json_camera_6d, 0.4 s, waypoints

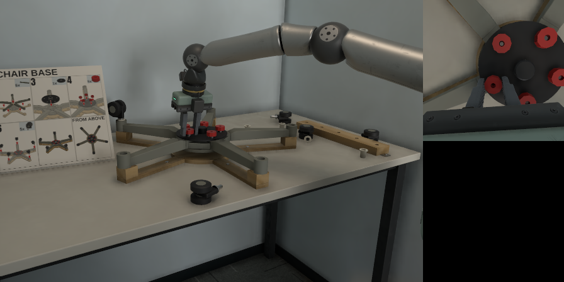R -67 -30 1230, -12 90 42, 87 -11 47, 29. Camera 427, 1 -95 -30
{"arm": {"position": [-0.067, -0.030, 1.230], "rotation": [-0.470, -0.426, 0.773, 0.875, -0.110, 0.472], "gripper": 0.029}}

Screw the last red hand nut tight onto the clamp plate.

{"arm": {"position": [-0.068, -0.029, 1.229], "rotation": [0.373, -0.344, 0.862, 0.919, 0.261, -0.294], "gripper": 0.000}}
